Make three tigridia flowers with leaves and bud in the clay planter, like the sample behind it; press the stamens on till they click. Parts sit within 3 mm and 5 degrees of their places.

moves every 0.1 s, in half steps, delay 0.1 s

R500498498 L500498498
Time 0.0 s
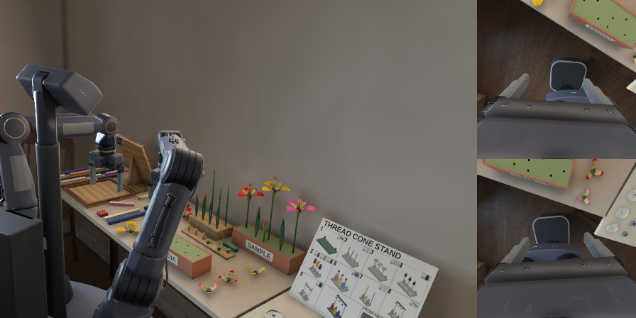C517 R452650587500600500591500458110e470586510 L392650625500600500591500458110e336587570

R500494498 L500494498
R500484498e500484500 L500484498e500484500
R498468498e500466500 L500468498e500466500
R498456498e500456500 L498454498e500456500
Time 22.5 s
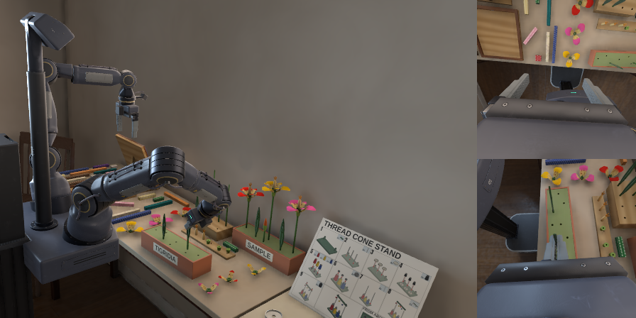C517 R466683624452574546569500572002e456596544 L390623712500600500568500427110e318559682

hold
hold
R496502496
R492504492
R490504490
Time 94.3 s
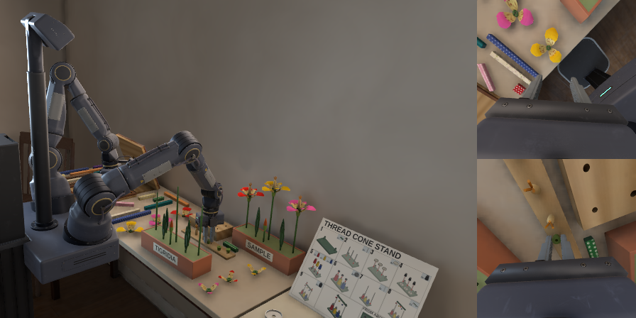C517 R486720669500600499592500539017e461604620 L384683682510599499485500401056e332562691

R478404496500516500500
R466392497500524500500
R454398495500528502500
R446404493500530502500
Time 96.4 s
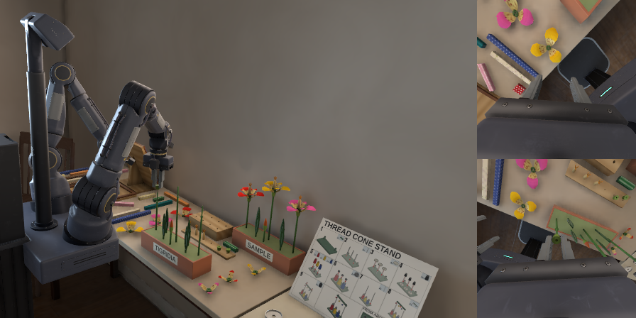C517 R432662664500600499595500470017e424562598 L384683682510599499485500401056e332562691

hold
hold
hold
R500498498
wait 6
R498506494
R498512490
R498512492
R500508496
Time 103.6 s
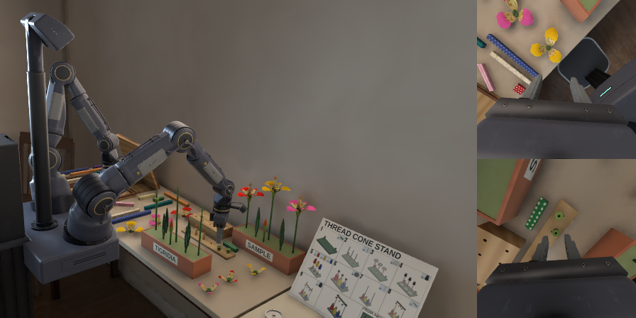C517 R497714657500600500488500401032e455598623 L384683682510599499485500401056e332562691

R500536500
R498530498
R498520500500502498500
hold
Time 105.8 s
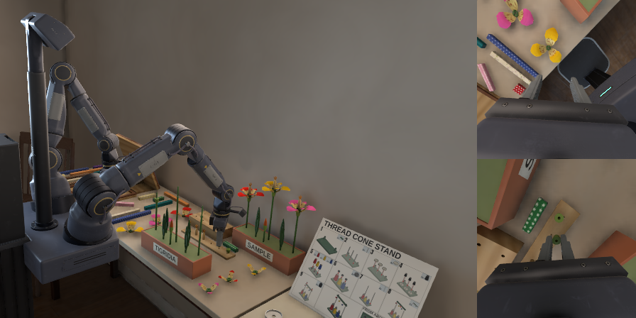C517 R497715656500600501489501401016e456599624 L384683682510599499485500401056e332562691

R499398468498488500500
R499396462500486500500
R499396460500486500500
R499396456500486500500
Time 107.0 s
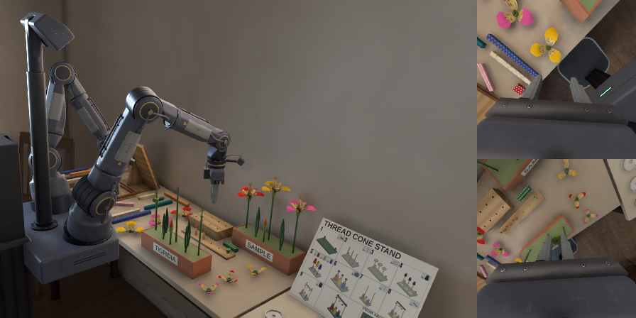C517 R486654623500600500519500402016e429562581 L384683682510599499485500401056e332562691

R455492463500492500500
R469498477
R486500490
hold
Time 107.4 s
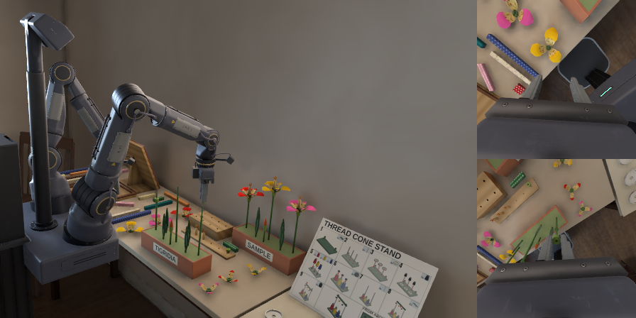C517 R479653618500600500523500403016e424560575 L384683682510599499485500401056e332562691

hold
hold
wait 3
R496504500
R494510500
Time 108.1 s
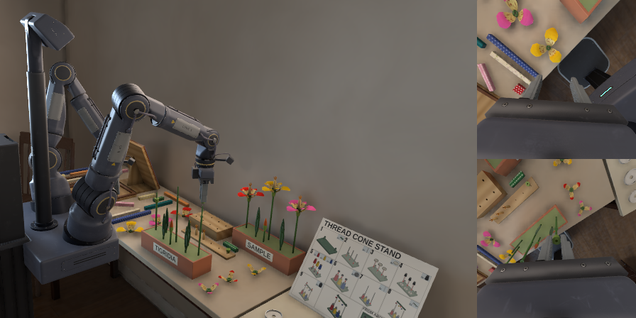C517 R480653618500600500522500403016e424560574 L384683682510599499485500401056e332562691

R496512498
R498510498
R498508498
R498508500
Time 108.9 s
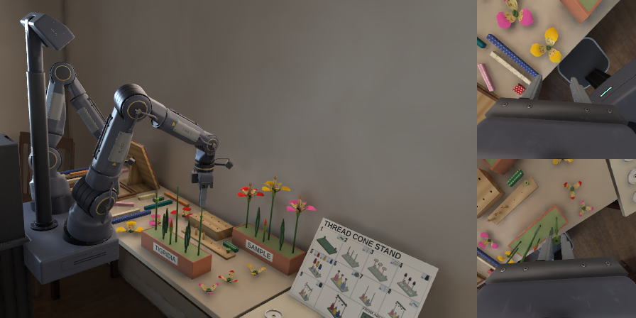C517 R479657618500600500523500403016e425561576 L384683682510599499485500401056e332562691

hold
hold
R496510500
R496522498
R496530498
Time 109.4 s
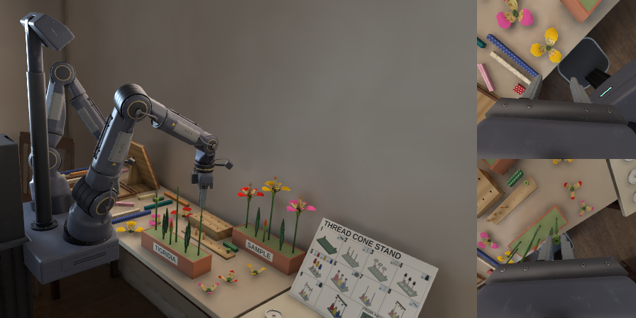C517 R479659618500600500523500403016e426561577 L384683682510599499485500401056e332562691

R494532498
R494526498
R496516498500500498513
hold
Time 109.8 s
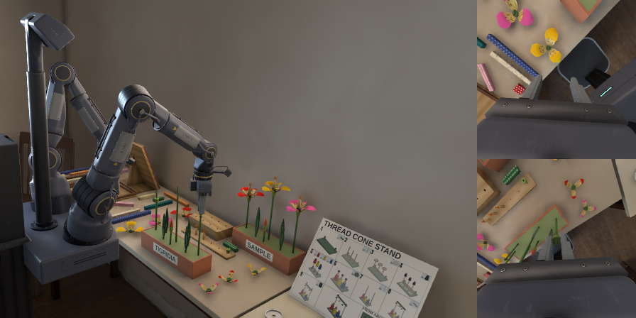C517 R478665618500600500522500403016e427561579 L384683682510599499485500401056e332562691

R498502500
hold
hold
hold
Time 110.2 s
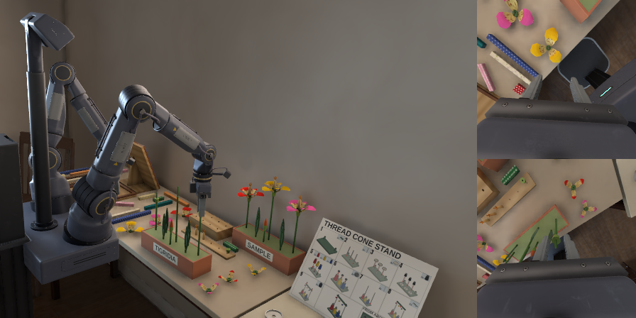C517 R478666618501600500522499403029e427562579 L384683682510599499485500401056e332562691

hold
R498478500
R498458500
R500448502
R504448508500500500503
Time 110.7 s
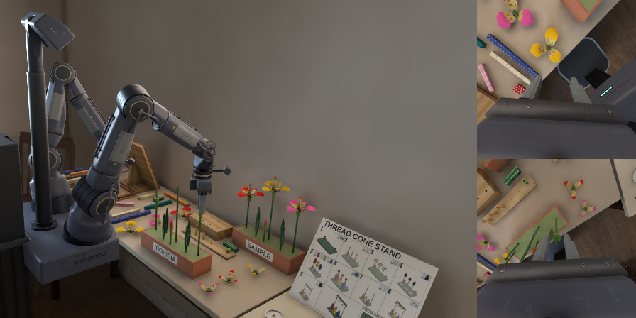C517 R478662618501600500523499403029e426561577 L384683682510599499485500401056e332562691

R523460530500498500500
R541478551500494500500
R553508567500486502500
R557534569500482502500
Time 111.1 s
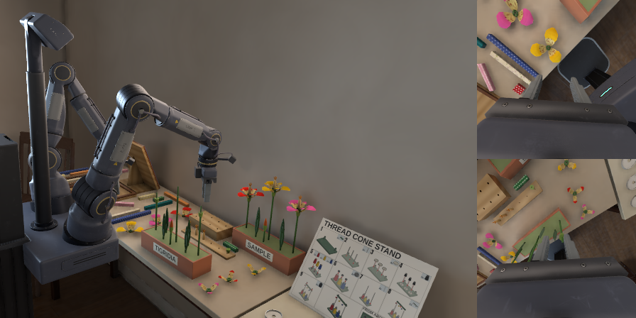C517 R483653624501600500525499403032e427561580 L384683682510599499485500401056e332562691

R553562563500478500500
R545580555502476498500
R535590543502478498500
R529596535502478500500
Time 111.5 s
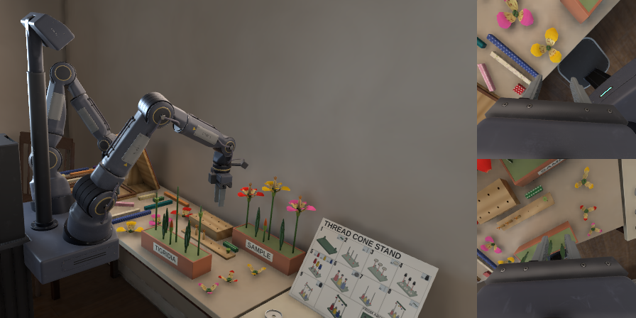C517 R495666638500600500540500408032e440570596 L384683682510599499485500401056e332562691

R525598531502478500500
R523600530500478498500
R521600530500478498500
R521598528502480500500
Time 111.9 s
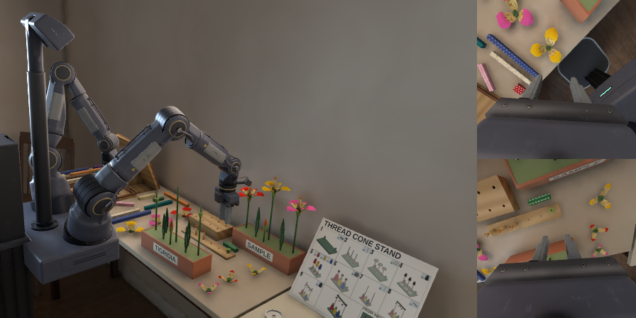C517 R501688646499600500554500416032e452583606 L384683682510599499485500401056e332562691

R519586526502482500500
R514572522500484498500
R508548516500488498500
R504532510500492500500
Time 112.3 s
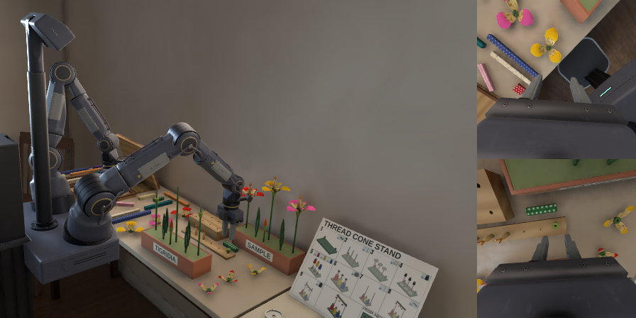C517 R506707652499600500566500425032e460597614 L384683682510599499485500401056e332562691

R502512504
hold
hold
hold
hold
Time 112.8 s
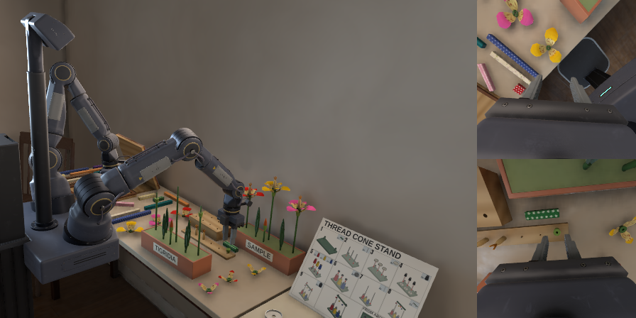C517 R506711653499600500568500427032e462601615 L384683682510599499485500401056e332562691

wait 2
R500512498
R500526498
R500536498502500498500
R498538498
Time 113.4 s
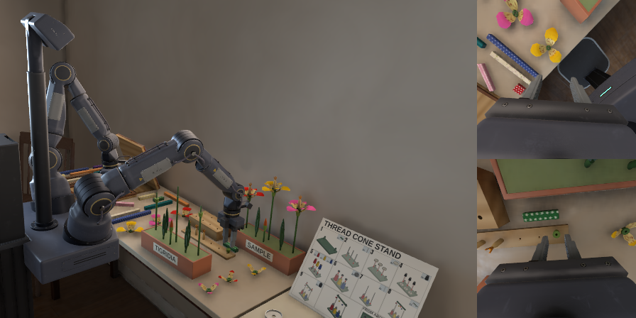C517 R507716653500600500568500427032e463604616 L384683682510599499485500401056e332562691

R498530498
R500520498
hold
hold
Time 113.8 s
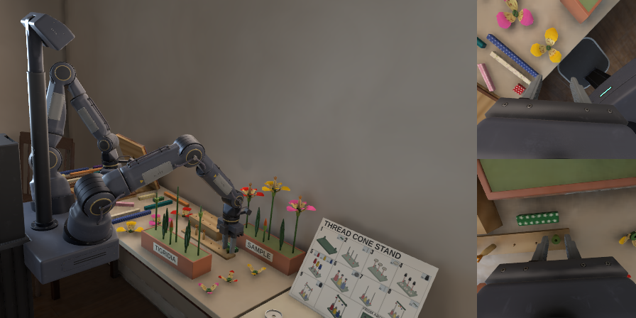C517 R507721653500600500568500427032e464607617 L384683682510599499485500401056e332562691

R498498500500500500481
hold
hold
hold
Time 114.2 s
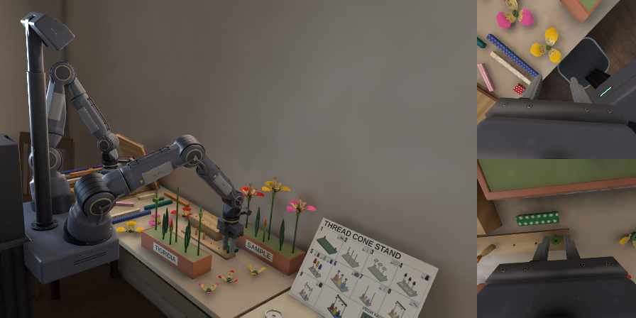C517 R507721653500600500568500427017e464607617 L384683682510599499485500401056e332562691

hold
hold
R498498498500500500495
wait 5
R498478500
R496454500
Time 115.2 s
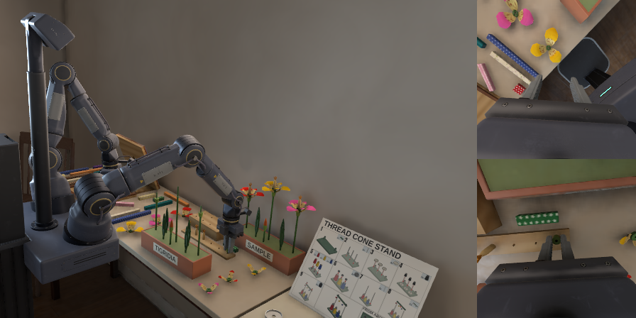C517 R507721653500600500568500427016e464607617 L384683682510599499485500401056e332562691

R484424498
R472406497
R462396495
R456400495
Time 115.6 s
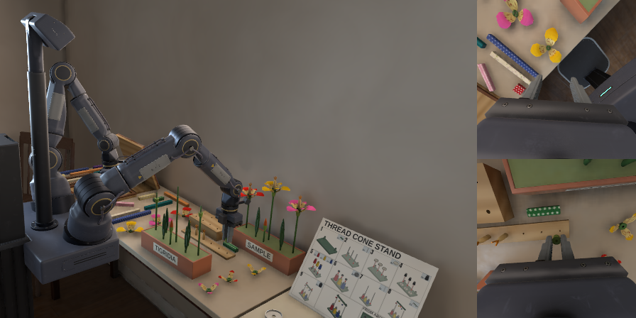C517 R503704652500600501568500427016e457591612 L384683682510599499485500401056e332562691

R452400495
R450402493
R448400493
R448404493
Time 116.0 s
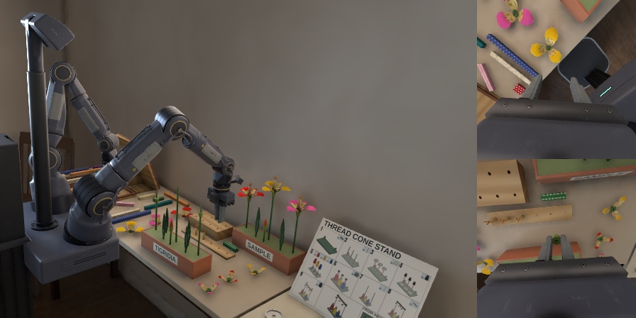C517 R493682651500600501568500427016e446576604 L384683682510599499485500401056e332562691

R448406491
R446408491
R442406491
R438410487498500500500
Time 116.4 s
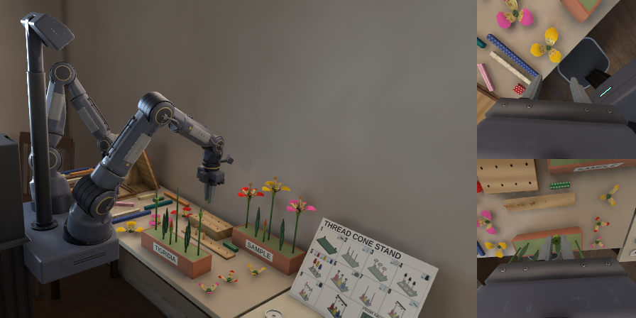C517 R481662650500600501568500427016e434566595 L384683682510599499485500401056e332562691

R428422480
R419438474500500500500
R421458472
R429476473
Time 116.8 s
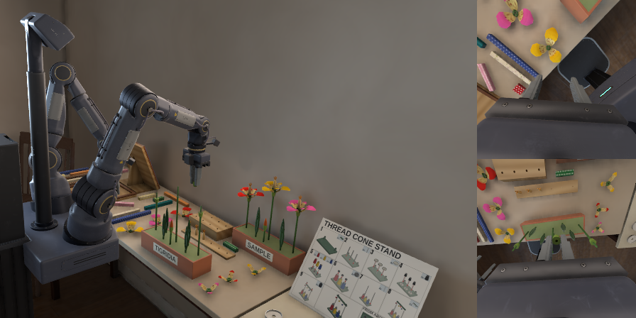C517 R467647646501600500568500427016e426561585 L384683682510599499485500401056e332562691

R450490479
R468494485
R484496492
hold
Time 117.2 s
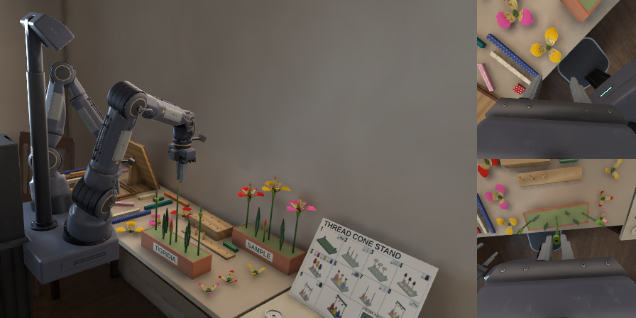C517 R456644641501600500568500427016e420559576 L384683682510599499485500401056e332562691

hold
hold
R498500498
hold
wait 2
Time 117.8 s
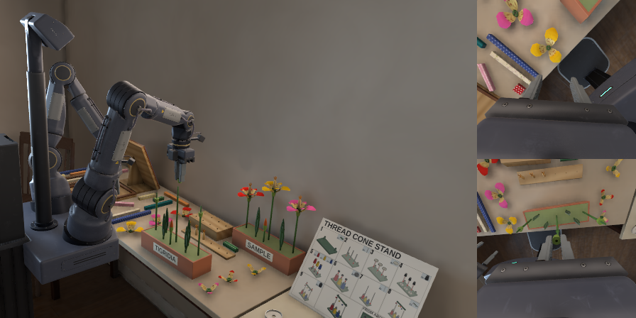C517 R456644641501600500568500427016e420559576 L384683682510599499485500401056e332562691

R496502494
R492506488
R492506488
R494506490
R496506494
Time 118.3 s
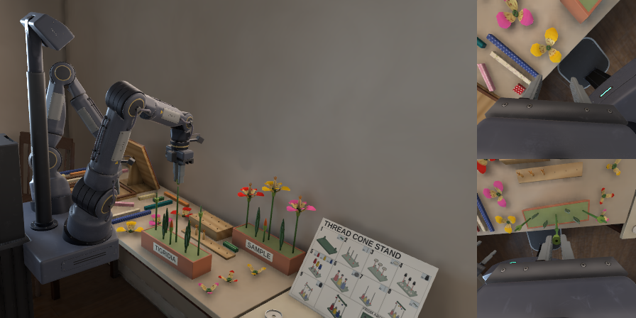C517 R455645640501600500568500427016e420559575 L384683682510599499485500401056e332562691

R498508498
R498508498
R498508498
R498508498
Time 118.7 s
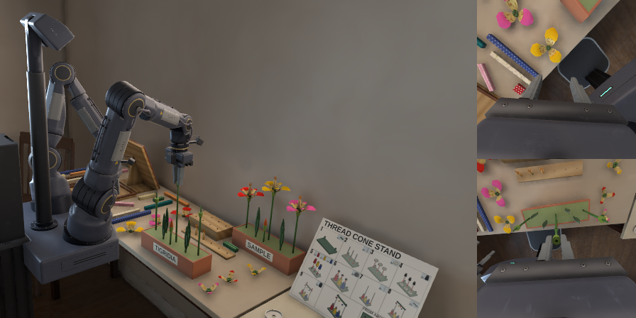C517 R454647639500600500568500427016e420559575 L384683682510599499485500401056e332562691

R498506500
R498502500
hold
R498500498
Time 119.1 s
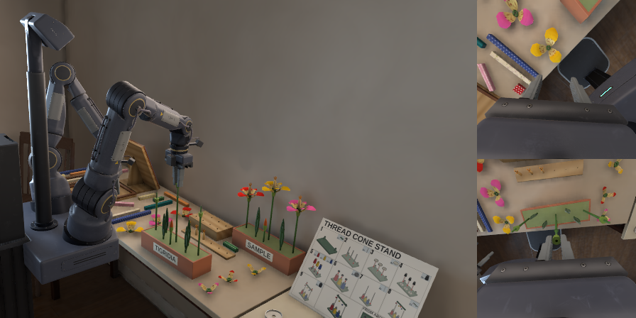C517 R454649639501600500568500427016e420559575 L384683682510599499485500401056e332562691

hold
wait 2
R498510500
R498520502
R500528504
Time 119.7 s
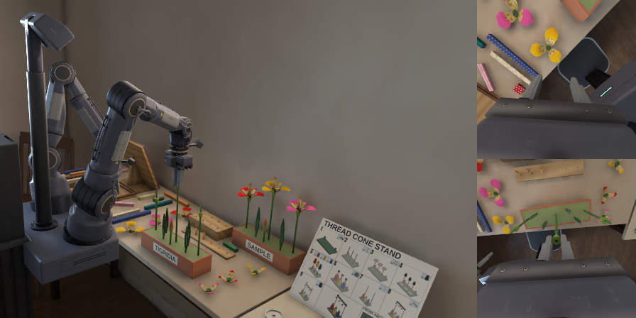C517 R454650639500600500568500427016e421559576 L384683682510599499485500401056e332562691

R500532504
R500528504
R500518502500500500513
hold
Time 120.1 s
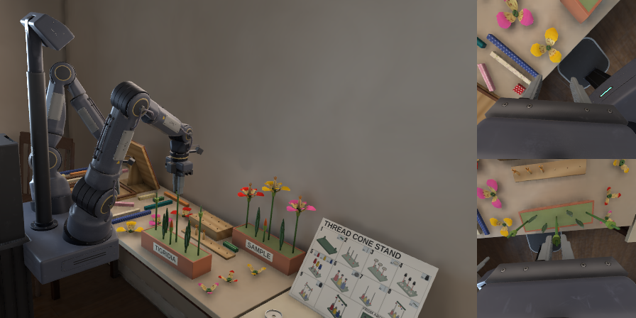C517 R455657640500600500568500427016e422560579 L384683682510599499485500401056e332562691

hold
hold
hold
hold
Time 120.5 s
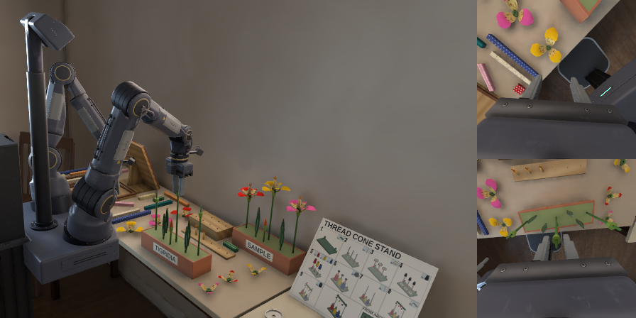C517 R455657640500600500568500427029e423560580 L384683682510599499485500401056e332562691

hold
hold
R498480498
R498460500
R496444502
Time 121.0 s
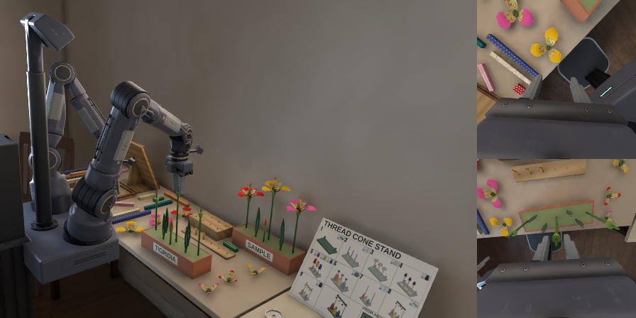C517 R455653641500600500568500427029e422559578 L384683682510599499485500401056e332562691

R496442510500502500527
R491450536500506500500
R485468562498510500500
R480494584498516500500
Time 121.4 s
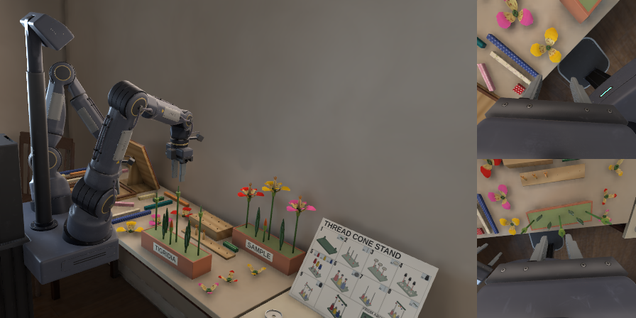C517 R453644646500600500566500425043e421559578 L384683681510599499485500401056e332562691

R476518597500520500500
R476542595502520500500
R478560586502522500500
R478572578502522500500
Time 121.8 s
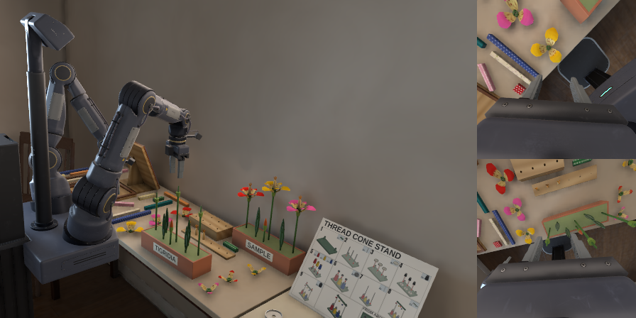C517 R449649666500600499554499416056e424561595 L384683682510599499485500401056e332562691

R480578572502520498500
R481584566500520498500
R483590562500522500500
R485592562502522500500
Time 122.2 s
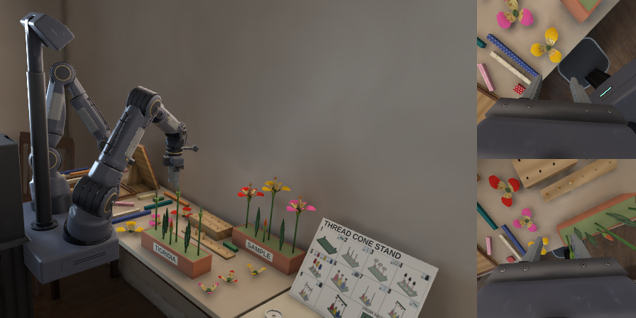C517 R445667682500600499540499408056e426568615 L384683682510599499485500401056e332562691

R485590560502522500500
R485590558502522500500
R485590558502522500500
R485590560502520500500
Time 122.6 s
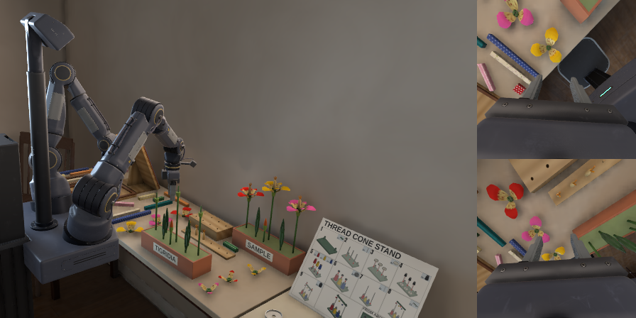C517 R441690698500600499522499402056e425584638 L384683682510599499485500401056e332562691

R487588558502520498500
R489578552502518498500
R491566542502516500500
R493546530502512500500
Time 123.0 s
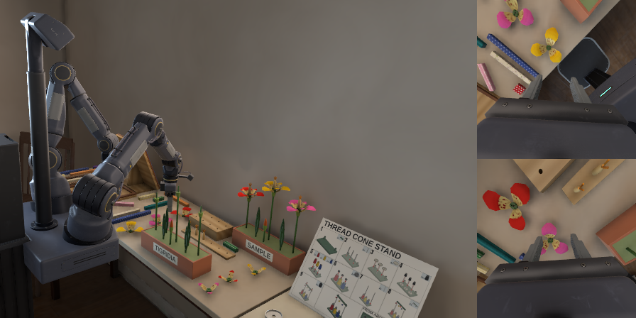C517 R439706709500600499510499400056e423596649 L384683682510599499485500401056e332562690

R496526516502506500500
R498510506
hold
hold
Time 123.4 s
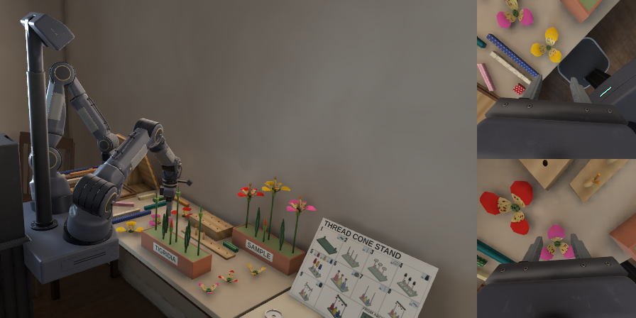C517 R438711712500600500505500400056e423603653 L384683682510599499485500401056e332562691

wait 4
R500512498
R500526500
R500536498
R500536498
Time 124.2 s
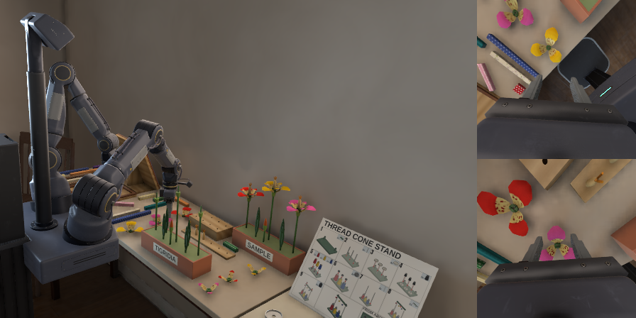C517 R438714712500600500506500400056e423605654 L384683682510599499485500401056e332562691

R500530498
R500520498
R500510498
hold
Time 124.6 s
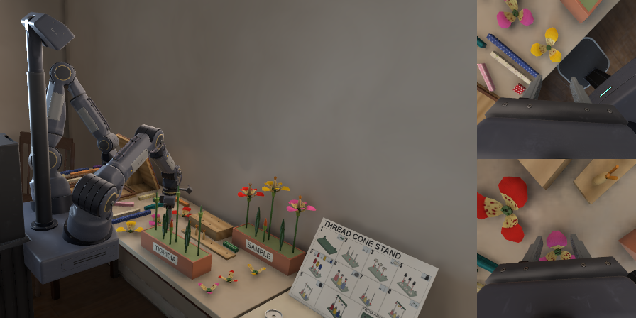C517 R438721712500600500506500400056e423610656 L384683682510599499485500401056e332562691

hold
R500498498500502500484
hold
hold
